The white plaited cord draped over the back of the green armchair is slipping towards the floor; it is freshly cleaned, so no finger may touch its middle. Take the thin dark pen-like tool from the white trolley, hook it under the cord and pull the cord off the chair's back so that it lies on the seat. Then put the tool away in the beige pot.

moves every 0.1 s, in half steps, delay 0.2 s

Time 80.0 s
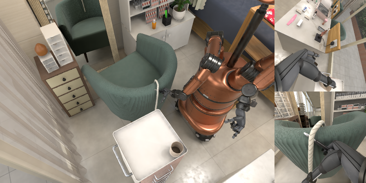C557 R535814448425564482486511598050t514475596i519538545m504537542r490536543e603715441 L609727343416520450451432554061t513511603i513411604m505464562r492466556e686659416

hold
R498494502504508499500
R499488504504516499500
R497486507504520499500
R497484505506520497500
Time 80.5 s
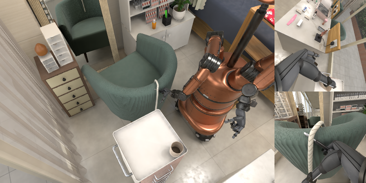C557 R534814449424564487491510599050t514475596i519538545m504537542r490536543e601714442 L609727343416520450451432554061t513511603i513411604m505464562r492466556e686659416

R499482504505516495500
R501482504503512495500
R503482506504510497500
R503484506502508498500
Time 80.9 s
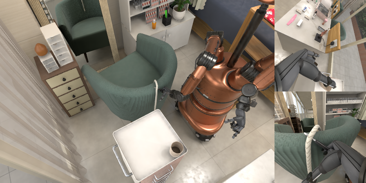C557 R534811450425566497503507600050t514475596i519538545m504537542r490536543e597713444 L608727343416520450451432554061t513511603i513411604m505464562r492466556e686659416

R500490502
hold
R500500500502500500500
hold
